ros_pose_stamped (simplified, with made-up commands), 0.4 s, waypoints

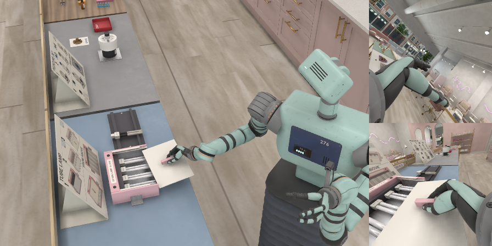R 177 -593 75, 60 -51 -62, -64 -77 1, 2, tips 12 30 104, 13 52 105, 6 38 53. L 525 111 566, 66 -74 12, -70 -67 -24, 81, tips 13 10 103, 18 -89 104, 3 -89 105. Base. Camera 1344 366 1514, -62 -46 -63, -58 81 -2
right_pose: {position: {x: 0.1772, y: -0.5930, z: 0.0749}, orientation: {x: 0.846, y: -0.305, z: 0.410, w: 0.152}}
right_gripper: {position: 0.0024}
right_thumb: {thumb_x: 0.0123, thumb_y: 0.0300, thumb_z: 0.1042}
right_index: {index_x: 0.0129, index_y: 0.0520, index_z: 0.1049}
right_middle: {middle_x: 0.0057, middle_y: 0.0381, middle_z: 0.0526}
left_pose: {position: {x: 0.5248, y: 0.1108, z: 0.5663}, orientation: {x: 0.568, y: -0.342, z: 0.716, w: 0.218}}
left_gripper: {position: 0.0806}
left_thumb: {thumb_x: 0.0127, thumb_y: 0.0103, thumb_z: 0.1033}
left_index: {index_x: 0.0178, index_y: -0.0890, index_z: 0.1043}
left_middle: {middle_x: 0.0034, middle_y: -0.0895, middle_z: 0.1053}
base: {forward: 0.0000, left: 0.0000, turn_left: 0.000}

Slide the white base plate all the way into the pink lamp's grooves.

right_pose: {position: {x: 0.1639, y: -0.5808, z: 0.0898}, orientation: {x: 0.843, y: -0.314, z: 0.413, w: 0.143}}
right_gripper: {position: 0.0000}
right_thumb: {thumb_x: 0.0156, thumb_y: 0.0383, thumb_z: 0.1019}
right_index: {index_x: 0.0139, index_y: 0.0429, index_z: 0.1020}
right_middle: {middle_x: 0.0057, middle_y: 0.0381, middle_z: 0.0525}
left_pose: {position: {x: 0.5245, y: 0.1118, z: 0.5663}, orientation: {x: 0.568, y: -0.341, z: 0.716, w: 0.219}}
base: {forward: 0.0001, left: 0.0002, turn_left: 0.000}
